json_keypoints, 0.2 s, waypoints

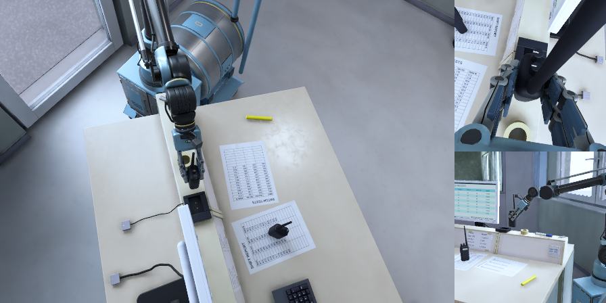R 717 527 1008, 44 48 -76, 74 -68 0, 39. Camera 1008 709 1983, -40 -12 -91, -53 84 12
{"arm": {"points": [664.3, 469.1, 1099.2, 695.3, 546.7, 1008.2, 738.8, 506.8, 1008.1]}}

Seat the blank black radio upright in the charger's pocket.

{"arm": {"points": [711.7, 517.1, 1104.7, 748.6, 591.2, 1014.6, 783.2, 558.8, 1014.7]}}
